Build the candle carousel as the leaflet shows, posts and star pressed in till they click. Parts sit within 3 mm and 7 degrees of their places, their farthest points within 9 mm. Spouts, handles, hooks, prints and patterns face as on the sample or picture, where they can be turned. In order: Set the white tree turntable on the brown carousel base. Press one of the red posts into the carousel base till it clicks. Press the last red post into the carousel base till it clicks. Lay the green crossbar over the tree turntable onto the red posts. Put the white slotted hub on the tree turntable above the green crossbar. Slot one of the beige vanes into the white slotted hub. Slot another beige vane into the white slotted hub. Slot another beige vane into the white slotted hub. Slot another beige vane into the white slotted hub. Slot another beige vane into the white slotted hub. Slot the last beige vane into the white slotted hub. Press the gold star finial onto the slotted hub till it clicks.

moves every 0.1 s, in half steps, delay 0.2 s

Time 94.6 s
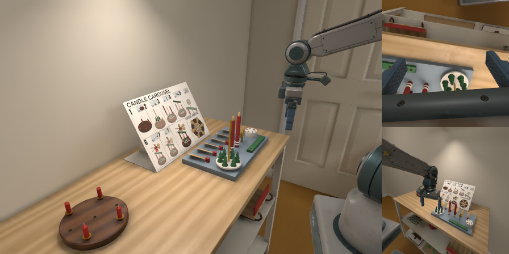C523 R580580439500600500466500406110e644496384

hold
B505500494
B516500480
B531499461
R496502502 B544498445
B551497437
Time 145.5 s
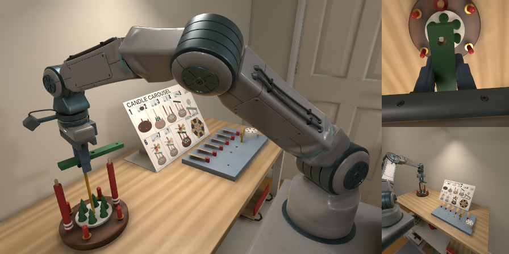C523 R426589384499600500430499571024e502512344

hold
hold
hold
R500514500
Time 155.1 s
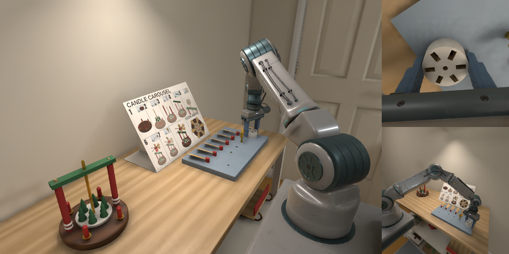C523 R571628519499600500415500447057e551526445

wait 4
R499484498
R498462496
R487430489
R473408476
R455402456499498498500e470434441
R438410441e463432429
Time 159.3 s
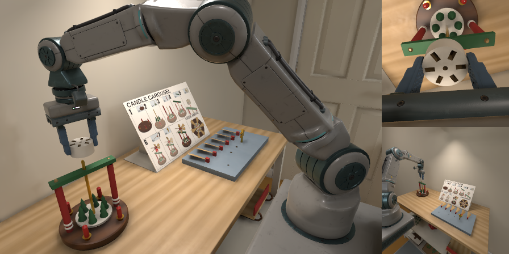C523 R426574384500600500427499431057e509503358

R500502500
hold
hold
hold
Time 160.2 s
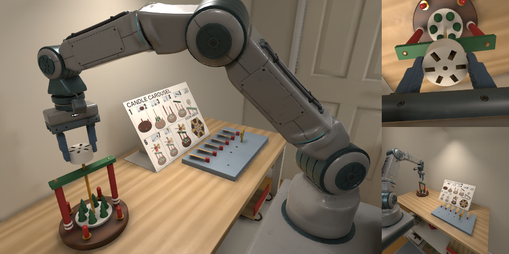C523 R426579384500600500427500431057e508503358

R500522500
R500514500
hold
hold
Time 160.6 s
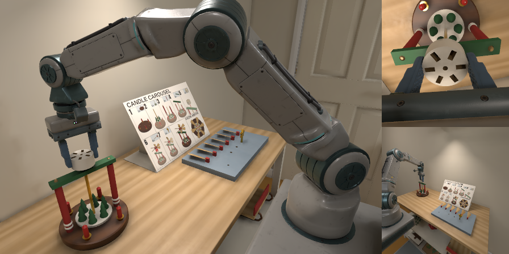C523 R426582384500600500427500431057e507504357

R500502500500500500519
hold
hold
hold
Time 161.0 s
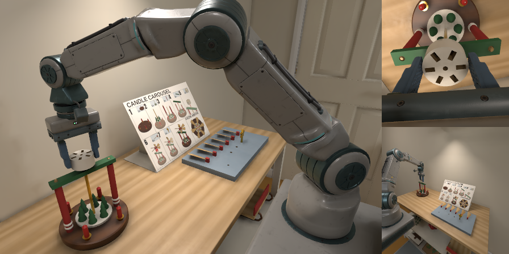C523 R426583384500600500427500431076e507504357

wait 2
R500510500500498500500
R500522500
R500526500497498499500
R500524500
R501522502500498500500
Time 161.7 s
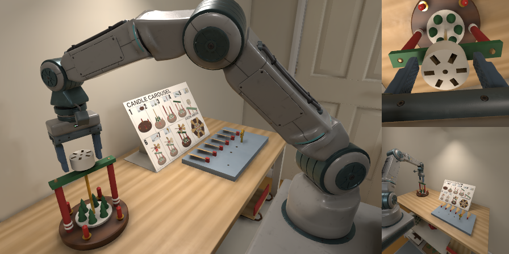C523 R426586384500600500428500431076e506505358

R502520499
R501524497
R500526500
R500524500
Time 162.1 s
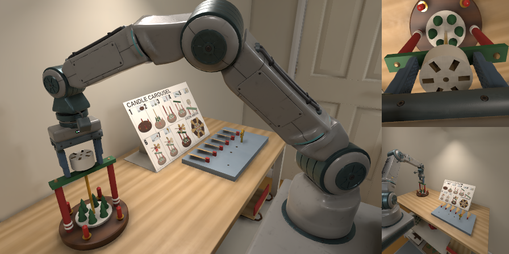C523 R426589384500600500429500430075e506505358

hold
hold
R500510500
R499496498
R499476498
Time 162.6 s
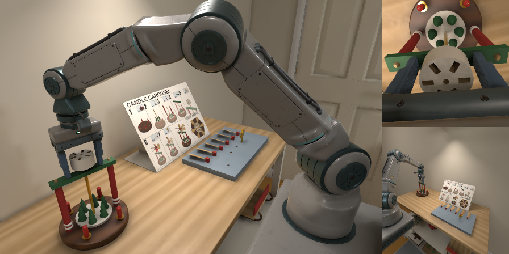C523 R426589384500600500429500430075e506505358

R502454499
R506436503
R509430509501498502460
R524438523502498504460
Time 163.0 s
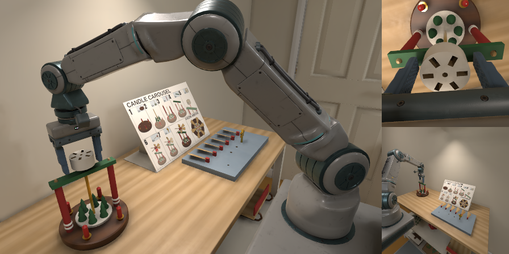C523 R426583384500600500429500430076e508503358

R542454539502498504460
R564482558504498503483e549460510
R582508574504496503500e554458511
R589526579505494504500
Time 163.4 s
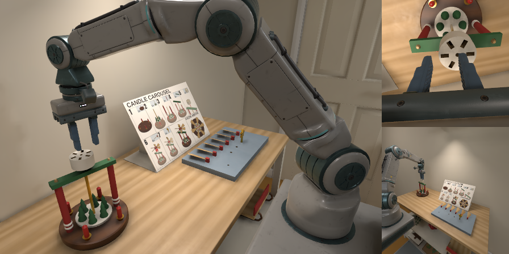C523 R432571390498600501430499429026e516496360

R591536582506494506500
R590544581506494506500
R586548578506494506500
R586552578507494505500
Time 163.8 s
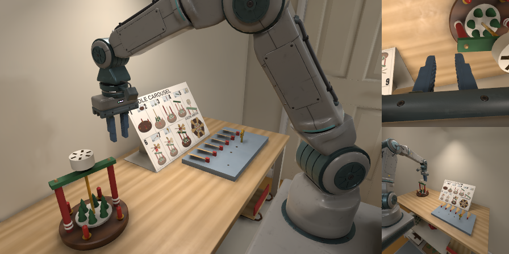C523 R451577406494600504433499426026e528488365

R585554576507494505500
R584556577506494506500
R583558576506494506500
R583558576506494506500
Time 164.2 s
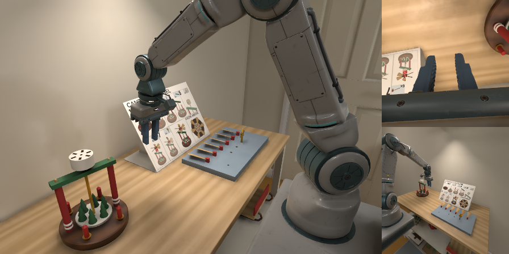C523 R468588422489599508436499423026e534485371

R584558575506494506500
R584556575506494506500
R584558575506494506500e504510557
R584558575505496504500e506514565
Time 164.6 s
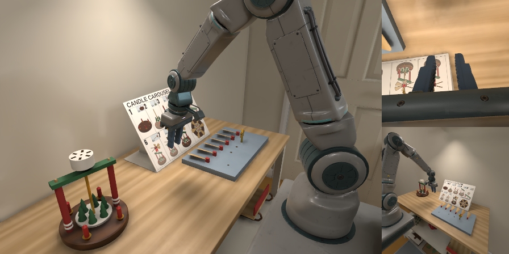C523 R484599436484598511439499421026e536485378

R583558573505496504500e513518577
R576554568503496505500e519520581
R566550557502496504500e521522575
R540542535
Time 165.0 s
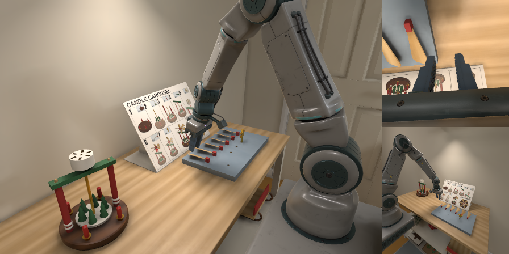C523 R503613453480597514442500418026e539489396

R518530515
R505516504
R501506502
R500502500
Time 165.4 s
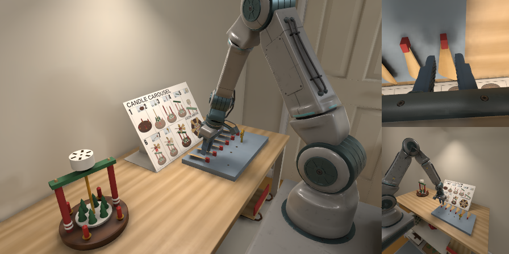C523 R510620460478597514443499418026e541492405

R499502498
hold
hold
hold
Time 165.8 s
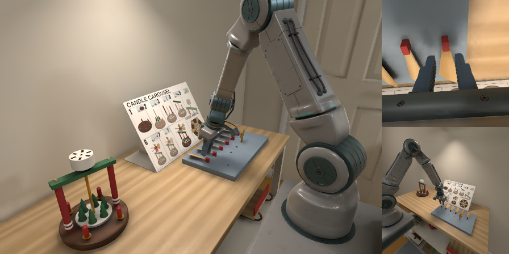C523 R510621460478597514443499418026e541492405

R503510496
R505522493
R504524495
R502518499
R500510500
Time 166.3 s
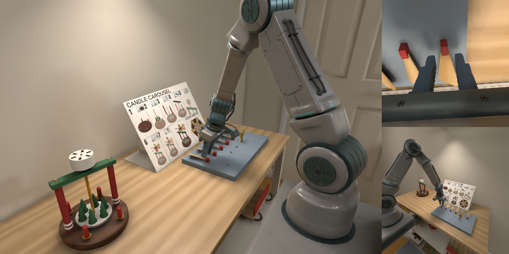C523 R511624459478597514443499418026e541493407

hold
hold
R500500500500500500474
hold
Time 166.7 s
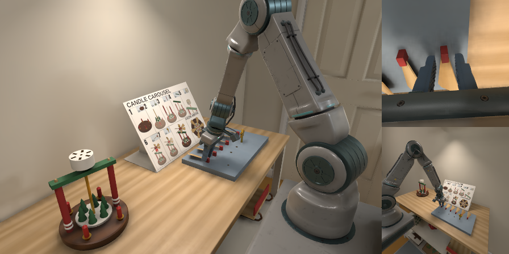C523 R511626459478597514443499418026e541494409

hold
hold
hold
hold
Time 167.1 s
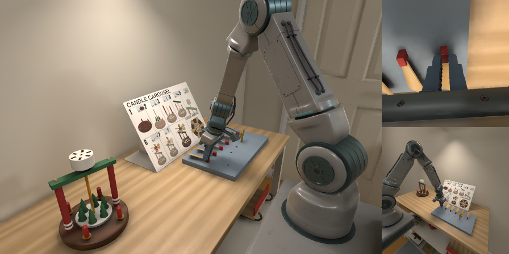C523 R511626459478597514443499418009e541494409

R500484500
R496468497
R479452482500498500500
R456444465500496500500
R431438445500494500500
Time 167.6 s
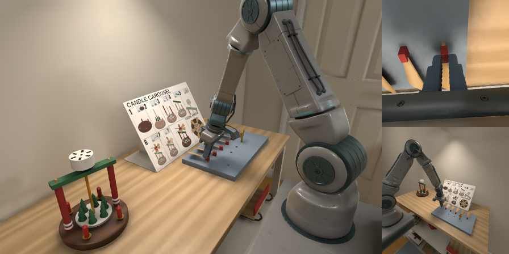C523 R511622459478597514443499418009e541491403

R412438432500492500500
R404438425498492501500
R403438423498490501500
R405438422498490501500
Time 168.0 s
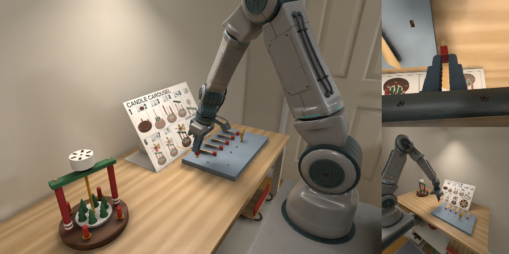C523 R495609447478597513448499415009e539486387

R403438423498490501500
R404438425498488501500
R404438425498488501500
R403438423498488501500
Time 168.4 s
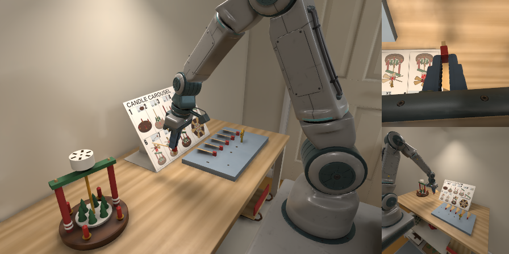C523 R475596430477597510454498411009e538484376

R403440423498488501500
R403440423496488502500e476508470
R405438422496490502500
R405438422498490501500
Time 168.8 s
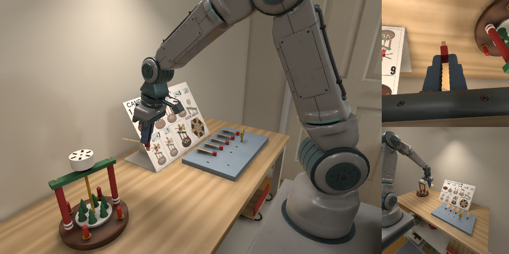C523 R455583415476597507462497408009e535485370

R404438425498490501500
R404440425498490501500
R407444426498492501500
R421462436498494501500
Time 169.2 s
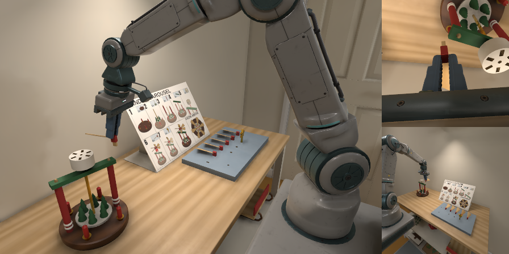C523 R435570399475597504468496405009e527489365

R439484451499496503500
R464508472501496502500
R486520487
R497518499
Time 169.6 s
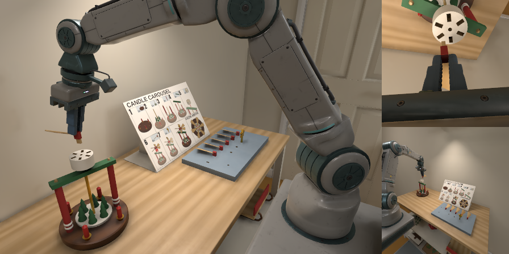C523 R420563386474597502472495404009e519494362

R501508502498500501500
hold
hold
R500500500
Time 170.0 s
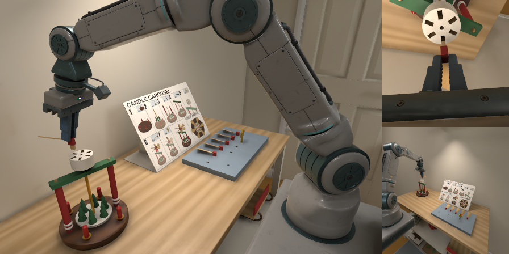C523 R419566386474597502473495404009e518494362

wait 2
R500506500503500505500
R503512501503500510500
R503512501502500508500
R503510501
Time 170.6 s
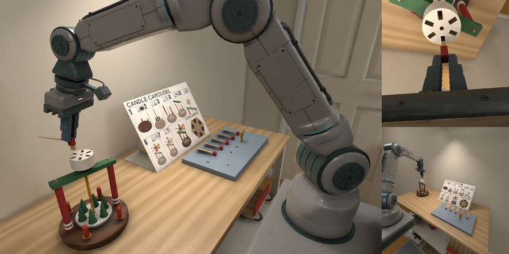C523 R419567386472596503473495404009e520493362

R500510500
R499508498499500498500
R498506501499500494500
R496506502498500492500
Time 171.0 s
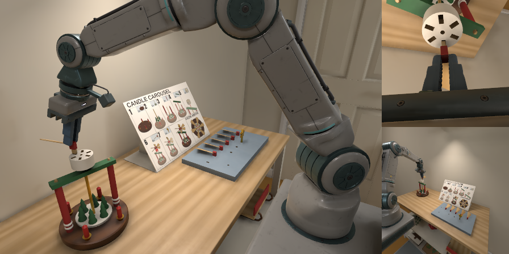C523 R420570386470595503473495404009e520493362

R497508499497500490500
R497506499497500490500
R500510500
R500516500
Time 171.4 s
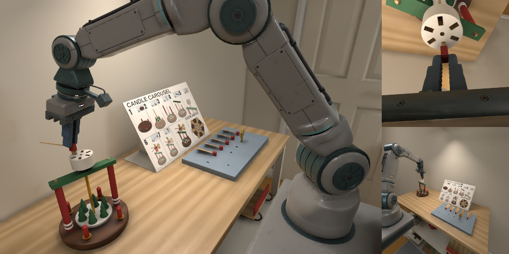C523 R419571386474597502473495404009e517495362

R502520499499500498500
R502520499
hold
R503508501
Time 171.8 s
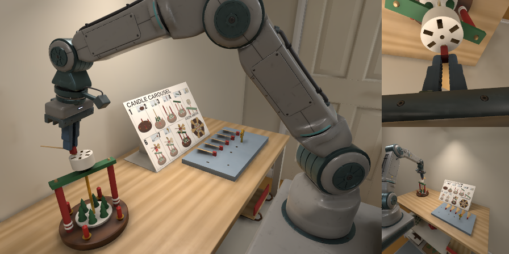C523 R419573386477597501473495404009e515497363

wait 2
R500504500
R500502500502500499510
R500502500500500500504
R503500501500500500500
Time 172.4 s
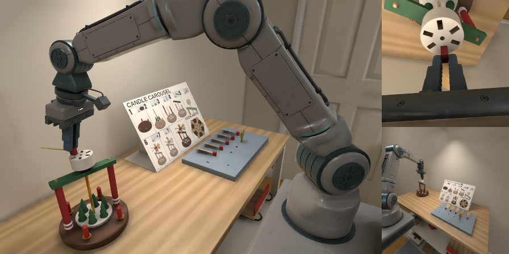C523 R419573386477597501473495404009e515497362

R501498502
hold
hold
hold
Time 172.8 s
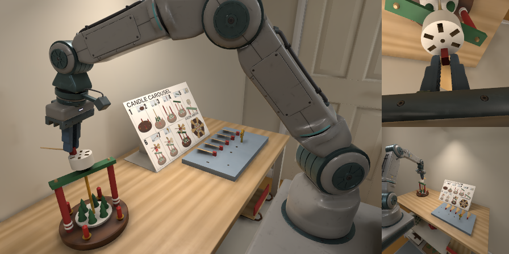C523 R419574386477597501473495404013e515497363

hold
hold
R505486504
R513476511500502500513
R534480529
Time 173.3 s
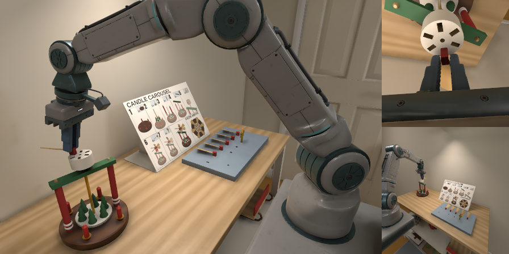C523 R419573386478597501473495404013e515497363

R558498548500504500500
R578516567500506500500e548468512
R590530576502506499500
R594538580502508499500
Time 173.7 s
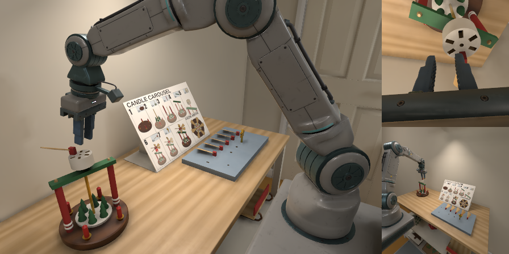C523 R430572395477597502470495405026e523491365

R595538582503508501500
R595538582501508502500
R594538580502510499500
R594538580502510499500
